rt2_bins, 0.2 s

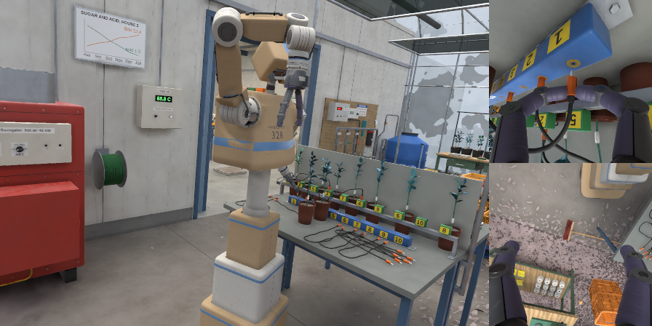R 274 -363 582, 0 0 -100, 0 100 0, 126, tips 0 -74 146, 0 74 147. L -52 675 86, 56 28 -78, -53 85 -7, 7, tips 0 13 131, 0 -10 131. Base. Camera 648 -1255 625, -49 85 -18, 85 52 9

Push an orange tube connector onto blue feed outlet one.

0 128 128 128 128 128 128 0 128 128 128 128 128 128 128 129 125 128 128 128 255 128 130 130 128 125 130 128 128 128
